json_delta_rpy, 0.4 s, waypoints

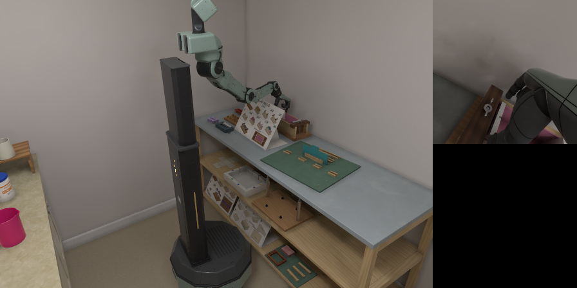R 798 339 144, 1 12 -99, 100 3 1, 57, tips 20 4 149, 19 108 150, 8 52 89, -13 48 80. Base. Camera -575 -1562 1080, 35 81 -47, 91 -42 -5

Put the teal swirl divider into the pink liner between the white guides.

{"arm": {"position": {"x": -0.2, "y": -0.2, "z": 0.0}, "grip": 0.71, "thumb": {"thumb_x": -0.1, "thumb_y": -12.5, "thumb_z": -0.4}, "index": {"index_x": 8.2, "index_y": 11.6, "index_z": 0.2}, "middle": {"middle_x": -1.6, "middle_y": 28.8, "middle_z": 47.7}, "ring": {"ring_x": 0.0, "ring_y": 0.4, "ring_z": -0.1}}, "base": {"forward": -0.1, "left": 0.0, "turn_left": 0.0}}
